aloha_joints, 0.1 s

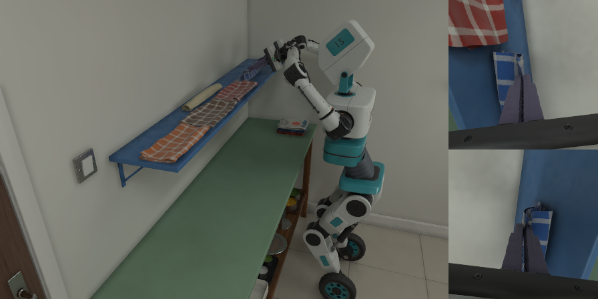R joints 135 49 -96 98 77 -68 -41, 609 -230 508, 90 9 -43, -43 -4 -90, 4. L joints 137 3 -97 77 74 -83 -11, 589 -22 508, 90 8 -43, 43 4 90, 3. Torso joints 296. Base. Camera -185 1813 999, 41 -79 -44, -89 -45 -4
[2.399, 0.054, -1.692, 1.341, 1.293, -1.452, -0.199, 0.02, 2.357, 0.861, -1.678, 1.710, 1.351, -1.184, -0.724, 0.03, 0.296, 0.000, 0.000, 0.000]

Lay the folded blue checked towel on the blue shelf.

[2.419, 0.067, -1.712, 1.430, 1.305, -1.458, -0.125, 0.00, 2.358, 0.912, -1.681, 1.806, 1.327, -1.192, -0.677, 0.00, 0.296, 0.000, 0.000, 0.000]
